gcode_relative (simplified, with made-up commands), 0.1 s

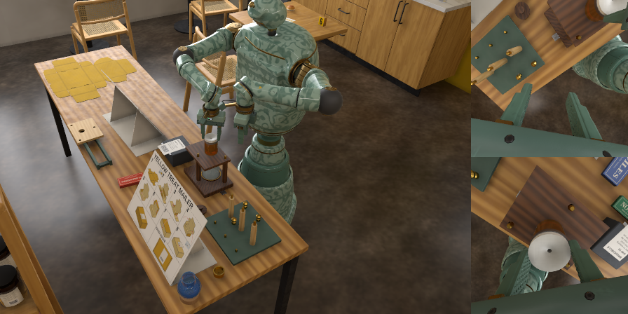R 424 71 242, 0 0 -100, 70 -71 0, 54. L 399 245 340, 0 1 -100, -82 -57 0, 49. Base. Camera 1222 1173 1292, -49 -58 -65, -78 62 4

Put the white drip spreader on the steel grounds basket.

T1 G91 G1 X0.5 Y0.4 Z-0.6 A0.0 B0.0 C0.0 S76.3
